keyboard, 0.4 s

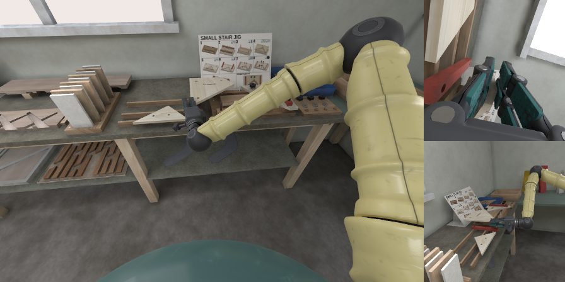R -101 398 631, -26 -1 97, 1 -100 -1, 12. Base. Head -2 45. Camera 494, 0 71 71, 100 0 0

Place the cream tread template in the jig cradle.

> d74 f6 w8 x5
